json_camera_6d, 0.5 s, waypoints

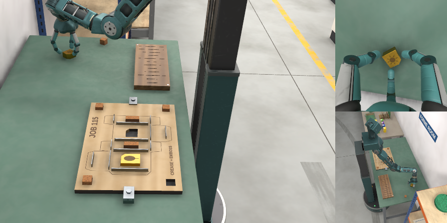R -425 -267 1710, -6 81 59, -15 58 -80, 57, tips 0 -37 152, 32 18 153, -32 18 153. Base. Camera 853, 6 -81 -59
{"arm": {"position": [-0.425, -0.267, 1.710], "rotation": [0.986, 0.135, -0.093, -0.155, 0.576, -0.803], "gripper": 0.057, "thumb": [0.000, -0.037, 0.152], "index": [0.032, 0.018, 0.153], "middle": [-0.032, 0.018, 0.153]}, "base": [0.000, 0.000, 0.000]}

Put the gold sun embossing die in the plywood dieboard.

{"arm": {"position": [-0.426, -0.261, 1.714], "rotation": [0.986, 0.137, -0.091, -0.155, 0.577, -0.802], "gripper": 0.045, "thumb": [0.000, -0.034, 0.152], "index": [0.026, 0.015, 0.152], "middle": [-0.028, 0.016, 0.153]}, "base": [0.000, 0.000, 0.000]}
